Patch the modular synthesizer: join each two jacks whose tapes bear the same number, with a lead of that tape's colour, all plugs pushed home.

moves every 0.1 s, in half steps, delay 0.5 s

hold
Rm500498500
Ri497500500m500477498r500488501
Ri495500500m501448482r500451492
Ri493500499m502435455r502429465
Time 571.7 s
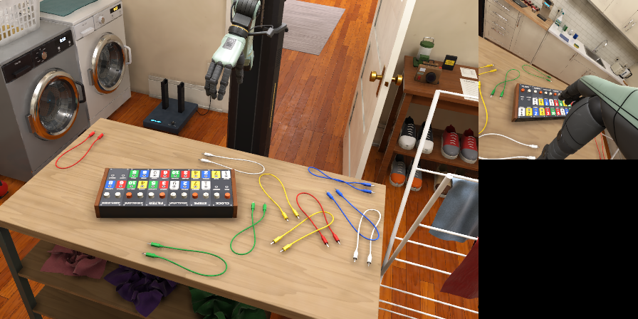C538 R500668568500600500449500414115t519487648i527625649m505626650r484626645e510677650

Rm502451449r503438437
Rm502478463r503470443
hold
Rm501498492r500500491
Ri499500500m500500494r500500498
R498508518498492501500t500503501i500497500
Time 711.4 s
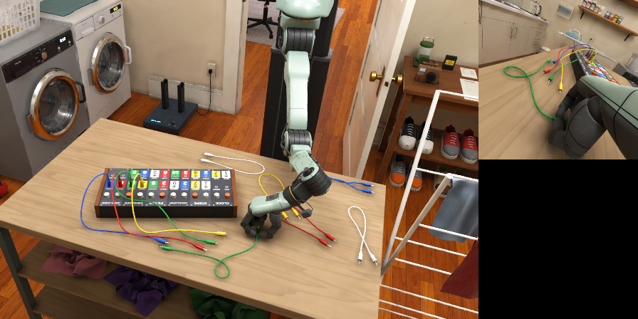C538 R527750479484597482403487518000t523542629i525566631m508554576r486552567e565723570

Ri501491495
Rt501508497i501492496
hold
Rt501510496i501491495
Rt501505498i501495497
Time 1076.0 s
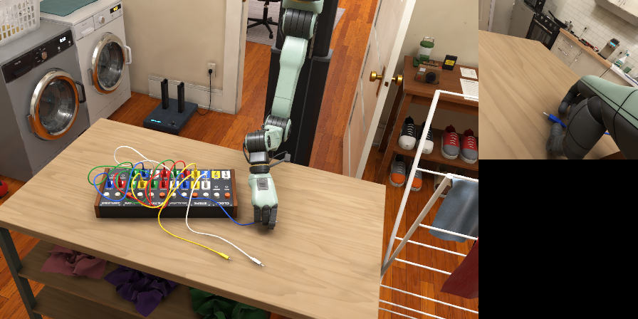C538 R537750494509599488506487401013t522534629i523579631m507552590r486549579e550730606

Rt500501501i500498500
Rt500504501i501495500
hold
R499504498i501495500
Ri500495500
Rt500501500i500495500
Rt500502500i500495500
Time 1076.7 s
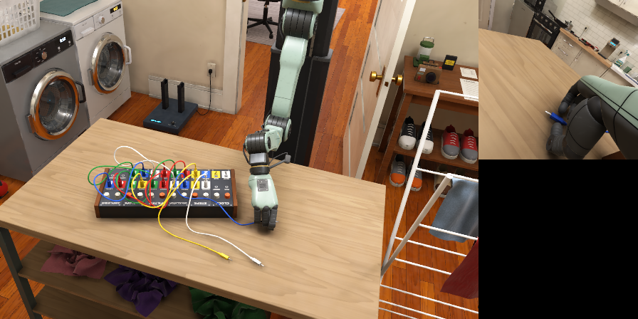C538 R537750494509599488506487401012t522534628i523578631m507552590r486549579e550730606

Ri501495500
R500502500t500503501i501495500
Rt500503501i501495500
Rt500499500i500499499
R500504500t501506497i501494496m500501498r500500498
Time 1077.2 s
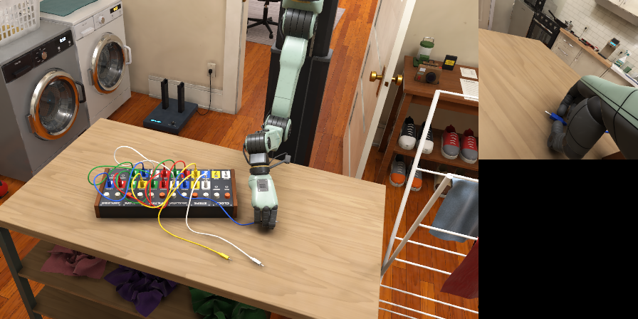C538 R537751494509599488506487401003t522539628i524571631m507552590r486549579e550730606

Rt501512494i502488492m501500496r500500496
Rt502516492i503485491
Rm500500496r500500496
Rt502515493i503485491m500500496r500500497
R500502500m500500496r500500497
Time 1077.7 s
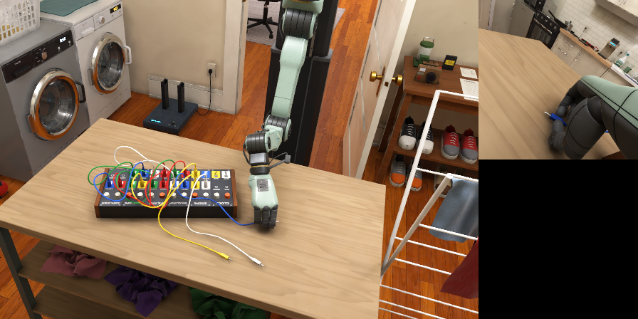C538 R537750494510599488506487401000t522540629i525567631m507552590r486549579e550730606

Rm500500496r500501497
Rt502515493m500500496r500501497
hold
Ri502484491m500500497r500501497
R500496500t503518490i503481488m500501497
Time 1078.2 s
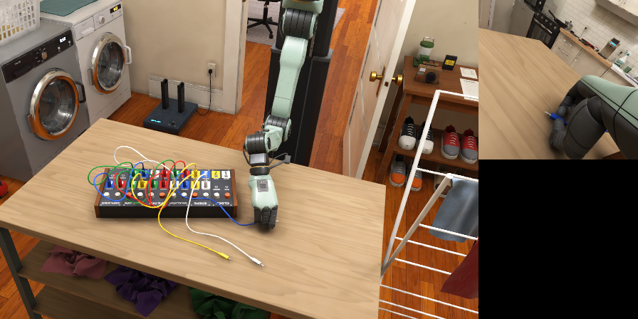C538 R537751494510599488506487401000t522542627i525566630m508552583r486549574e550730606

R500476500t503522488i504478485r500501498
R499452496t504523486i504477483m500501498r500501498
R494426490498498501500t504525486i505476483m500501499
R483412479495494504500
R466410464495490509500
